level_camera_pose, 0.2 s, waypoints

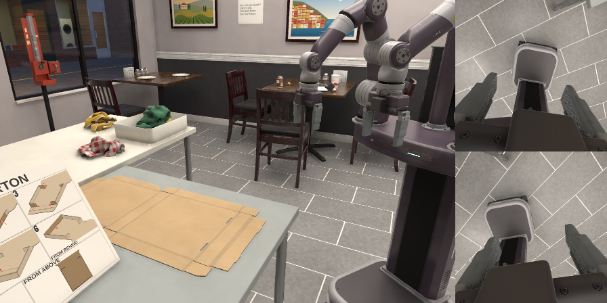R 291 340 1182, 0 100 0, -45 0 89, 94. L 434 294 880, 0 100 0, -45 0 89, 94. Base. Camera 1344, 0 36 93, 100 1 0
R573585546500600500455500589094 L608574470500600500455500589094 B500500500

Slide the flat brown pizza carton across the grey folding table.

R573585545 L609574470 B517547451
